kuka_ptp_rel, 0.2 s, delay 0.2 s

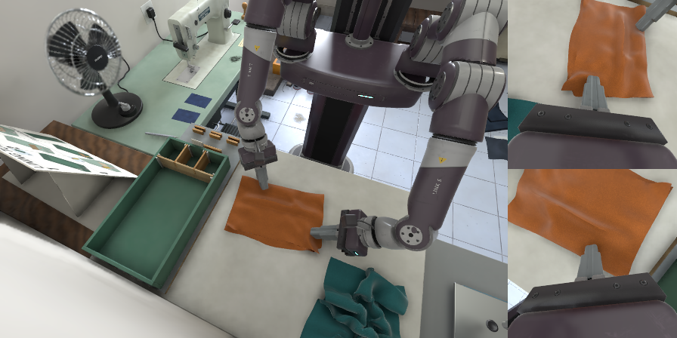R joints 1 9 68 76 -107 -20 -113, 481 -125 19, 35 31 -88, 68 -73 1, 0. L joints 4 48 46 42 -121 -60 -127, 566 59 21, 8 -74 -67, -99 -11 -1, 0. Torso joints 698. Base. Camera 814 15 657, -49 -25 -84, -39 92 -4

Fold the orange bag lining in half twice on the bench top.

R: PTP_REL {A1 1.58, A2 1.54, A3 -0.59, A4 -1.48, A5 -2.80, A6 -3.41, A7 -3.02}
R: GRIP(0.4)
L: PTP_REL {A1 1.04, A2 -8.32, A3 7.06, A4 6.43, A5 5.20, A6 3.57, A7 -4.71}
